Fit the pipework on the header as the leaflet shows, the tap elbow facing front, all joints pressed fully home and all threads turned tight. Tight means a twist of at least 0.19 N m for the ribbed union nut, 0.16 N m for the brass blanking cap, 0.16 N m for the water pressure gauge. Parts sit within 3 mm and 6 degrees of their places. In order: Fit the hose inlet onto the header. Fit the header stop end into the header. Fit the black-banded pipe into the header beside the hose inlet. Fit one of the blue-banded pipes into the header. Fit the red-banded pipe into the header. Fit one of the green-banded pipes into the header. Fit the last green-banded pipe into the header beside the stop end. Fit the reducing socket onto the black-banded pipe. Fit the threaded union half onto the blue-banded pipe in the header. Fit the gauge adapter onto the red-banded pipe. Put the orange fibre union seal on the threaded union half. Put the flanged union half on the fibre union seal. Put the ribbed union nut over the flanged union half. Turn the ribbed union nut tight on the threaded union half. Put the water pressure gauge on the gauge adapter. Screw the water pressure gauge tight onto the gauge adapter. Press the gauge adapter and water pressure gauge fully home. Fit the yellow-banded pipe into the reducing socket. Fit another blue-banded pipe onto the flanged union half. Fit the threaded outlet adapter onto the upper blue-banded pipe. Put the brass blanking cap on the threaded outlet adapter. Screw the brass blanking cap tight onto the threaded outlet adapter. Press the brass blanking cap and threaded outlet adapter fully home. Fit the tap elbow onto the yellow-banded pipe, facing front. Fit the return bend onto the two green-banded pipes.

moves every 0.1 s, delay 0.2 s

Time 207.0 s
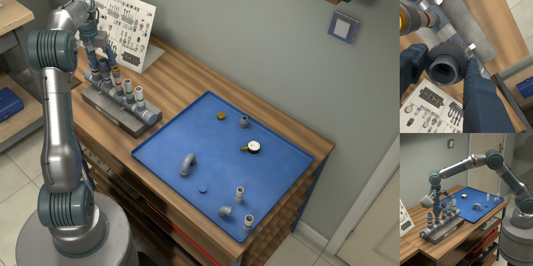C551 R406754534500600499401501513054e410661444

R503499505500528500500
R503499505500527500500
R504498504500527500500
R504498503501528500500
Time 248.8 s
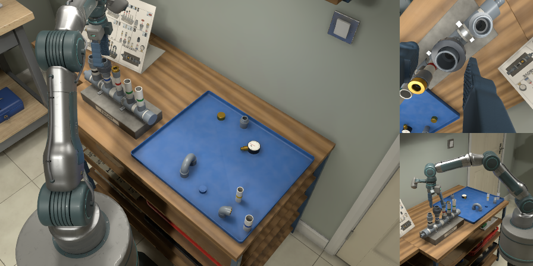C551 R413745541500600499495501600065e412664447

R486499491500441501500
R488499488500441501500
R492497486501440501500
R493498484500440500500
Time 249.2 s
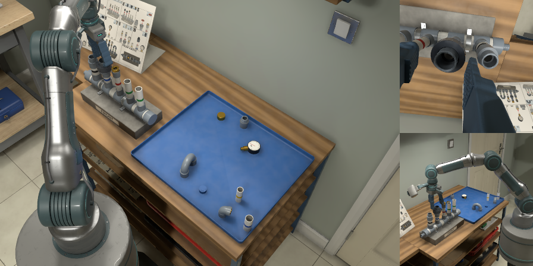C551 R407745538500600499422501563065e410662445

R497498483500440500500
R499499483500441500500
R504498483500441501500
R507498484499441500500
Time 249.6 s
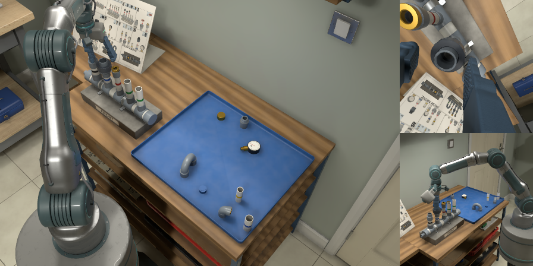C551 R405745532501600500401501484065e409658440

R510498486499440500500
R511499488500440500500
R513499490500440500500
R515498493500440499500
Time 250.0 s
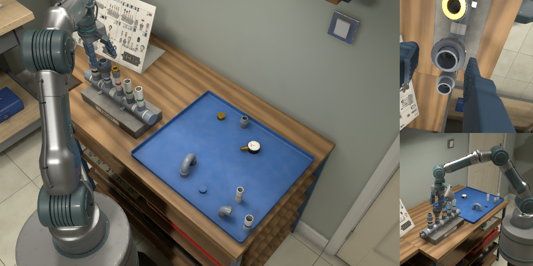C551 R409745527500600500445500416065e411655436

R516499497500440499500
R516499500500441499500
R515499503500441500500
R514498506500440499500
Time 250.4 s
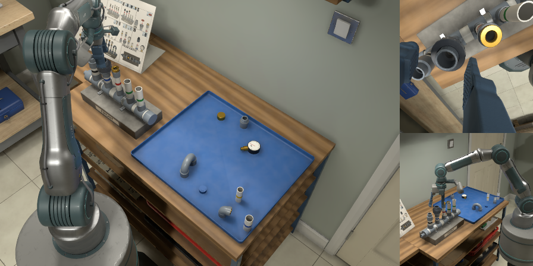C551 R415745526500600500525500403065e413654435

R511499508500444499500
R509498508500451499500
R506499507501462500500
R504498506501471500500
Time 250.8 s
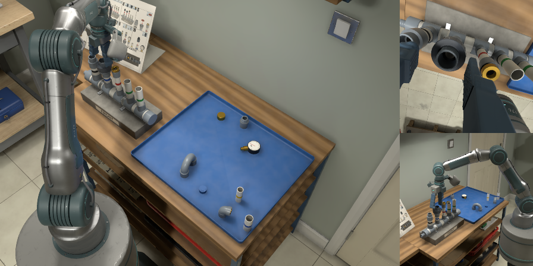C551 R419745529500600499586499449065e415656438

R502503503501482500500
R500510501500492499500
R500516499
R500517499
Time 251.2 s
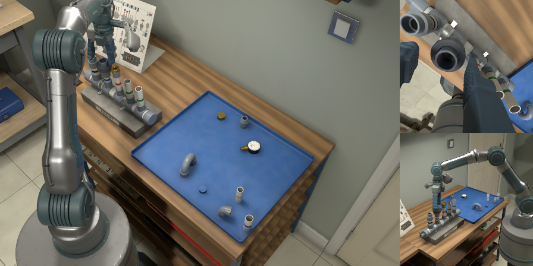C551 R421747531500600499597500475065e416658440

R500514498501500500497
R499510498
R498505499
hold
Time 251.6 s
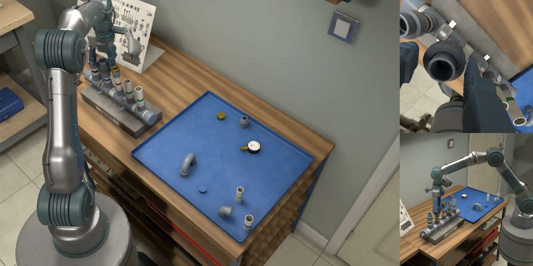C551 R420753531500600500597499476065e415659441

R500499499
hold
hold
hold
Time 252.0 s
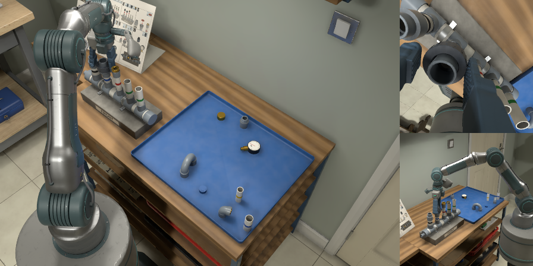C551 R420754531500600500597499476062e415659441

hold
R499498499
R498497499500500500492
hold
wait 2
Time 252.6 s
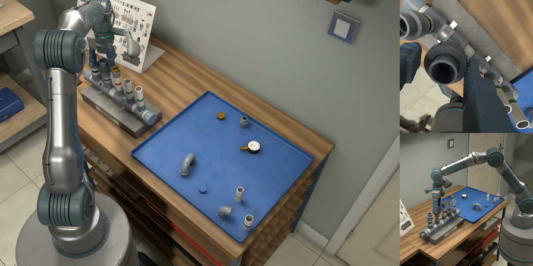C551 R420754531500600500597499476062e415659441

R500499498500501500500
R500499497500506500500
R499499496500512500500
R498499494500519500500
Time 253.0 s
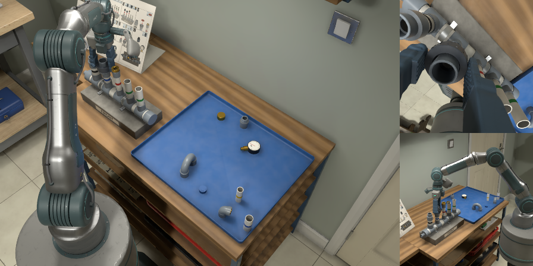C551 R420754531500600499596499473055e415659441

R497499493500524500500
R497499493500527500500
R496499493500528500500
R496499493500528500500
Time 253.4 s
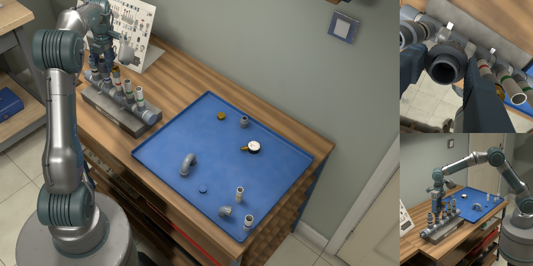C551 R419754529500600500583500445055e415658440

R495499494500528500500
R495499495500528500500
R494499495499527500500
R494499496499527501500
